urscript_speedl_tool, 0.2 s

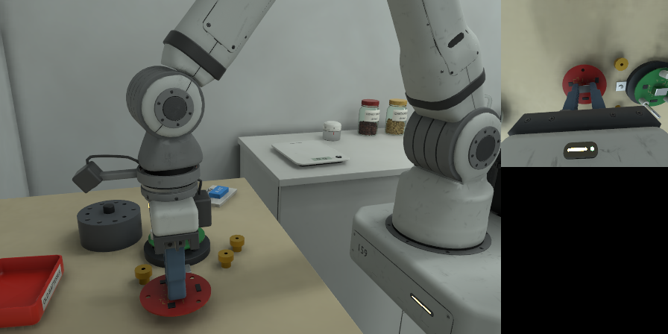R -91 302 445, 0 100 0, -28 0 96, 21. Base. Camera 343, 0 32 95, 100 -1 0

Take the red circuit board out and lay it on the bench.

speedl(in_tool([0.000, -0.001, 0.091, 0.00, 0.00, 0.00]), a=5)
rq_move(230)
set_base([0.000, 0.000, 0.00])
